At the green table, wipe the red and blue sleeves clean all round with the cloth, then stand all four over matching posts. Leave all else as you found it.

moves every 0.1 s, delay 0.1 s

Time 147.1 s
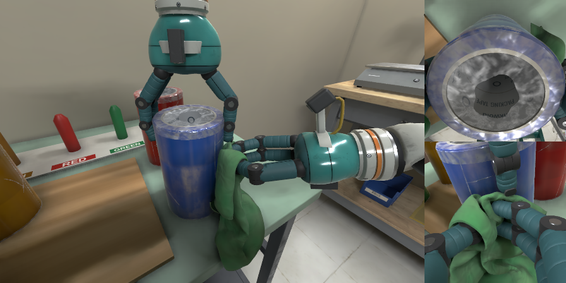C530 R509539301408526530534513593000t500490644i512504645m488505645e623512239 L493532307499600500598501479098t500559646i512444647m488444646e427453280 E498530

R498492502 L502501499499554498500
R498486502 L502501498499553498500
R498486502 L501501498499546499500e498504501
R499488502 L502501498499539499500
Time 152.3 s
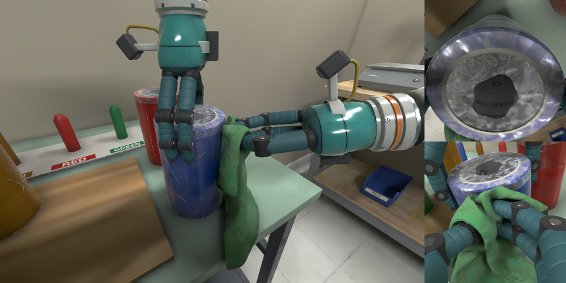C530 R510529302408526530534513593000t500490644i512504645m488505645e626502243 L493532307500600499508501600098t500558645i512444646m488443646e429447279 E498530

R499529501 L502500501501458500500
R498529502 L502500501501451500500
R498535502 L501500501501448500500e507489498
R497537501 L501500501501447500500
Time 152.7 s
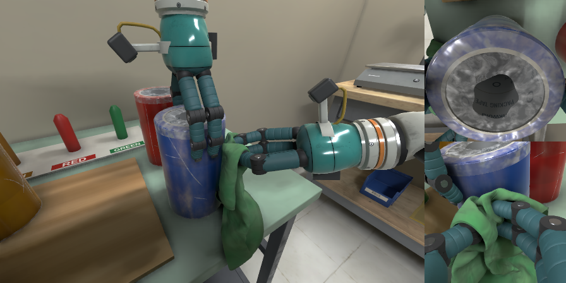C530 R510538303408526530534513593000t500490644i512504645m488505645e623512240 L493532307500600499450501587098t500558645i512444646m488443646e430445279 E498530

R496509501 L502500501501447500500
R496480501 L501500501501448501500
R496495501 L501500502500457501500
R497524500e490517493 L502502501500468500500t500472500i500522500m500523500
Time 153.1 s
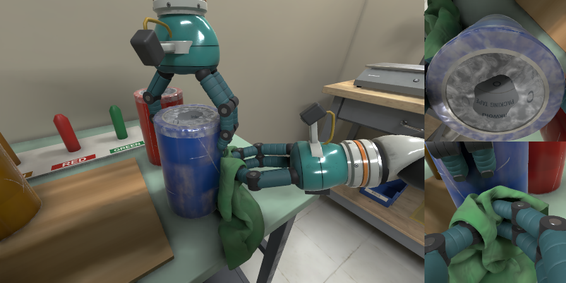C530 R510543303408526530534513593000t500490644i512504645m488505645e621516238 L493532307500600500404500528098t500559645i512444646m488444646e432440277 E498530

R504526496 L502502501500482500500t500490501i500508501m500508501
R512509495 L501500500t500501500i500499500m500499500
R512502496 L500499502t500502500i500498500m500498500
R510500497 L500499503t500502500i500497500m500497500
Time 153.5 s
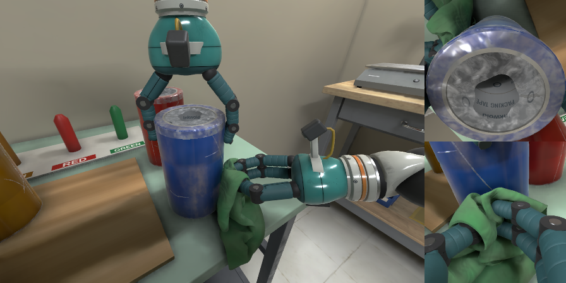C530 R512550302408526530534513593000t500490644i512504645m488505645e620521234 L494532307501600500400501500100t500561645i512444646m488443646e433439277 E498530

R507500497 L500498503t500503500i500496500m500496500
R506500498 L500498503500503501500t500509500i500488500m500489500
R504501499 L500499502501521500500t500511500i500488500m500489500
L500500500501541500500t500507501i500492500
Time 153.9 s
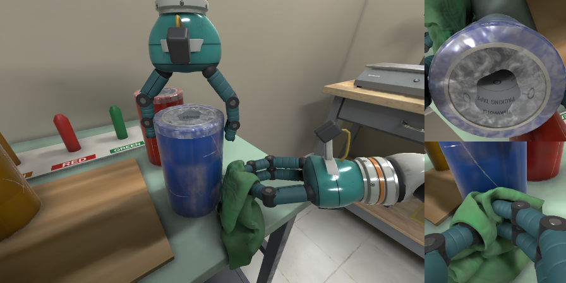C530 R515549301408526530534513593000t500490644i512504645m488505645e621521231 L494531308500600500400500501111t500566644i512438646m488437646e434439277 E498530

L499500500500550500500t500501501m500498500
L499500500500551500500t500492501i500506500m500506500
L500501500500552500500t500490500
L500500500500552500500t500494500i500506500m500506500e498506502
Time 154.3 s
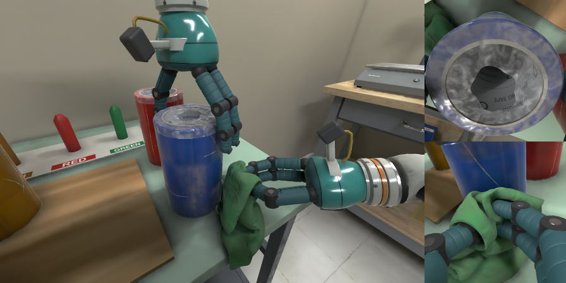C530 R516550301408526530534513593000t500490644i512504645m488505645e621521230 L493531308501600500424500564122t500570645i512431646m488431646e431443278 E498530

L500500500500552500500t500498500i500506500m500506500
L500500500501548500500t500499500i500506500m500506500
L500500500501530500500i500506500m500506500
L500500500500510500500t500497500i500501501m500501501
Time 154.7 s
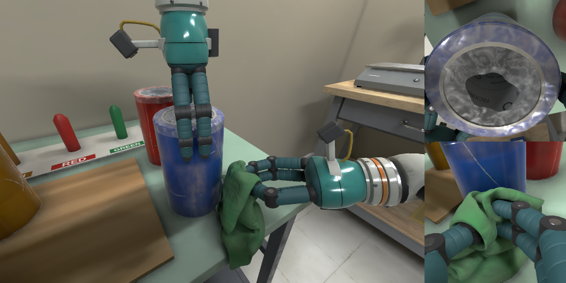C530 R516550301408526530534513593000t500490644i512504645m488505645e621521230 L494531308500600500490500599108t500564646i512439646m488439646e429446279 E498530

Lt500497500
Lt500496500m500499500
R500500500 Lt500496500
Lt500496500i500499500
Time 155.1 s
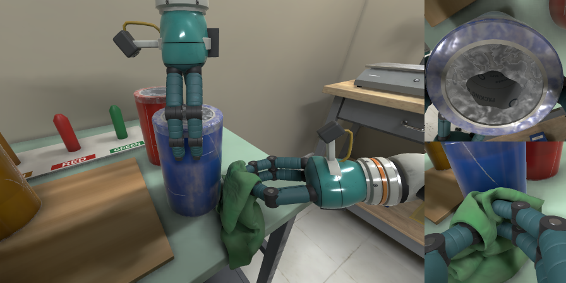C530 R516550301408526530534513593000t500490644i512504645m488505645e621521230 L494531308500600500499500600102t500559646i512439647m488440646e429446279 E498530

Lt500495501i500504501m500505501
Lt500482501i500515501m500515501
Lt500469499i500525501m500525501
Lt500465498i500526501m500526501
Lt500464497i500527500m500527500
hold
R495500502 L500501500
R488500504
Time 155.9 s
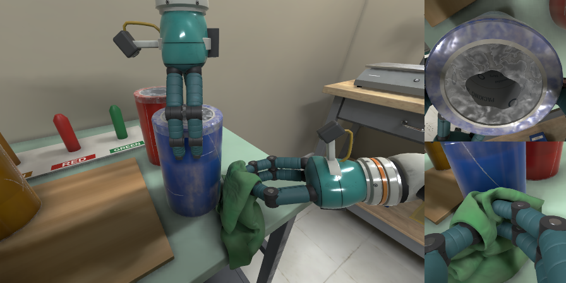C530 R516550301408526530534513593000t500490644i512504645m488505645e621521230 L494531308500600500498500600097t500557646i512441647m488443647e429446279 E498530

R484500505 L500502499
R484499505 L500503499
R488483503 L500503499500506500500
R495461501 L500503499500514500500
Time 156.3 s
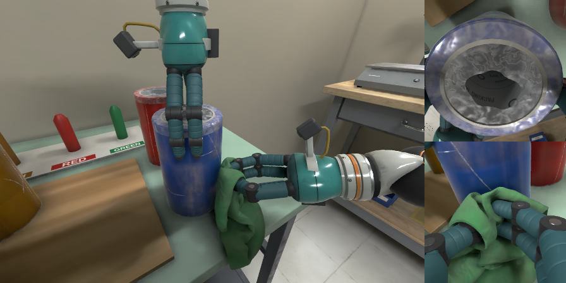C530 R509549303408526530534513593000t500490644i512504645m488505645e618521235 L494531308500600500500500600097t500557646i512441647m488443647e429446279 E498530

R499448501 L500503499500522500500
R499448501 L500503499500529500500
R499474501 L501503499501533500500
R499507500 L501503500501534500500
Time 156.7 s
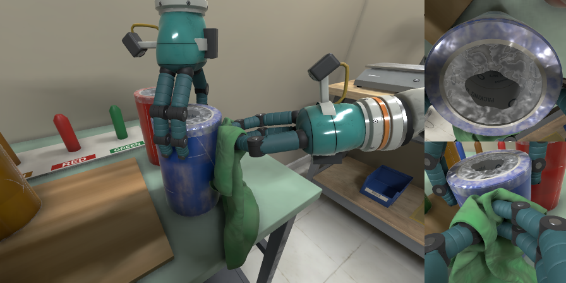C530 R509529303408526530534513593000t500490644i512504645m488505645e625504244 L493531308500600500534500594097t500556646i512441647m488443647e428448279 E498530

R499508500 L501503500500534500500
R499487501e503485507 L500503500500534500500
R499491502 L500503500500534500500
R499516501 L500503500500535499500e499502500
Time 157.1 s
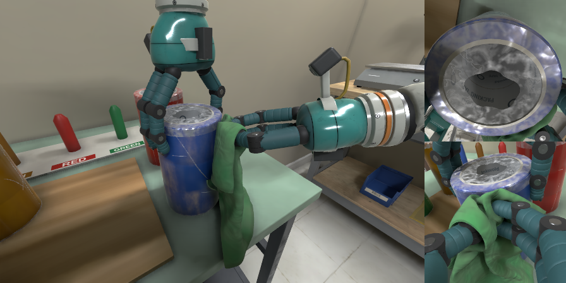C530 R509528303408526530534513593000t500490644i512504645m488505645e625503245 L493531308500600500574500567097t500556646i512441647m488442647e428450280 E498530

R500529500 L501503499500540499500
R500525501 L501503499501548500500
R500529501 L500503500501552500500t500467497i500529500
R500539501 L500503500500554499500
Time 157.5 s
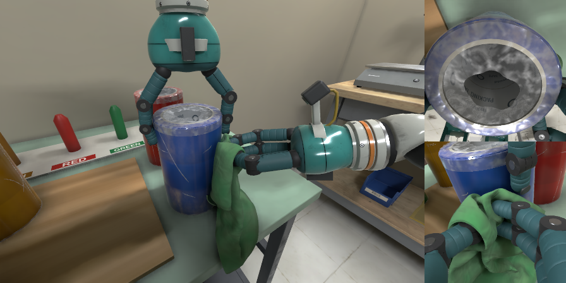C530 R509539303408526530534513593000t500490644i512504645m488505645e622511242 L493531308499600500599500511097t500556646i512440647m488442646e427452280 E498530

R500518501 L500503500500554499500
R500481501 L500503500500553499500
R500466501 L501503499500553499500e498504500
R500472500 L501503499500553499500
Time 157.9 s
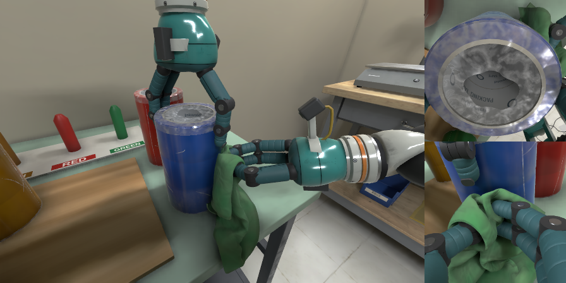C530 R509541303408526530534513593000t500490644i512504645m488505645e621516239 L493531308500600500578500438097t500555646i512440647m488442646e426455280 E498530

R500473500 L501503499500548499500t500465497i500531500m500530500
R499467501 L502503499500540499500
R499483501 L502503499500536499500
R499510501 L502503499499534500500
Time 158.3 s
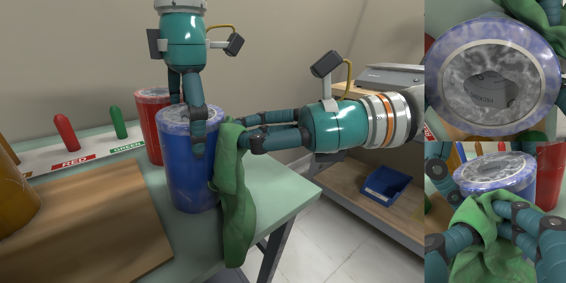C530 R509529303408526530534513593000t500490644i512504645m488505645e625504244 L493531308500600501525501403097t500555646i512440647m488442646e425456280 E498530

R498509500e497506499 L502503499499535500500
R498487501e503484508 L503503498500535499500
R499489502 L502503498500535499500
R498512501 L503503498499535499500
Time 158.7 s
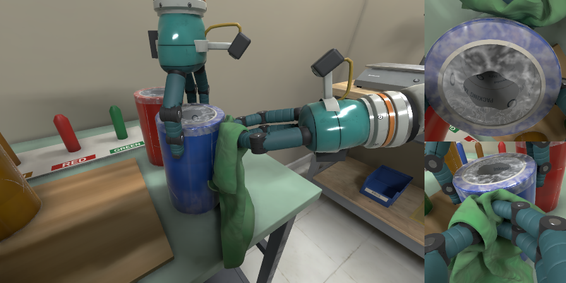C530 R509529303408526530534513593000t500490644i512504645m488505645e625503244 L493531309500600501475501403097t500555646i512440647m488442646e425457280 E498530

R498510500 L503503498499535500500e502502501
R498487501 L504503498499535500500
R498490502 L503503498499533499500
R498515501 L503503497499529499500
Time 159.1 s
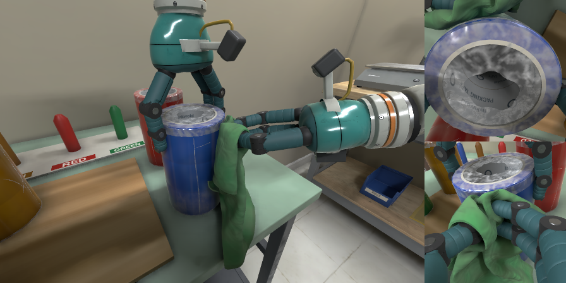C530 R509529303408526530534513593000t500490644i512504645m488505645e625503244 L493531309500600501432500426097t500556646i512440647m488442646e425458280 E498530

R498512501 L503503497499515500500
R498486501 L504503497499497500500
R498486502 L503503498500481500500
R497510501 L503503499500471500500
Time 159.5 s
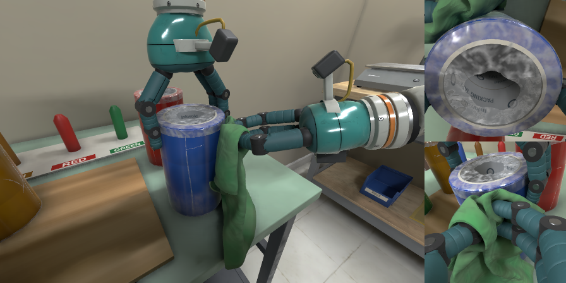C530 R510529303408526530534513593000t500490644i512504645m488505645e625504244 L493531308500600501425500433097t500556646i512441647m488442646e425459280 E498530

R497510499 L503503499499467500500
R497488500 L503503499499466499500
R497489501 L503503500500465499500e503496500
R497512501 L503503499499464500500
